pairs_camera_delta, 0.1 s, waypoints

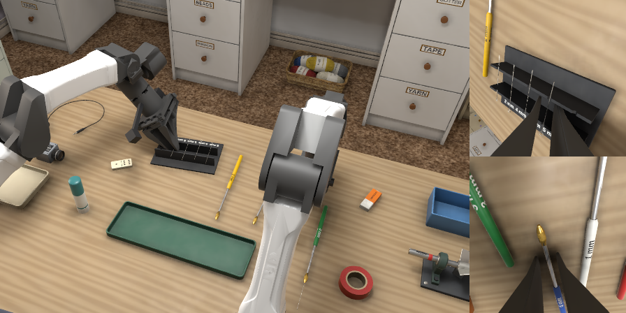R 164 94 1076, 4 56 83, -94 -25 22, 20. L -146 -21 1149, 56 66 50, -81 28 52, 16. Camera 1642, 2 -70 -71

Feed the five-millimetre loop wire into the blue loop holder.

R: rotation rx=+0.6 ry=-0.5 rz=+0.0 grip=-1 | L: position x=+2 y=+2 z=-1 rotation rx=+0.4 ry=+0.6 rz=+0.1 grip=+1
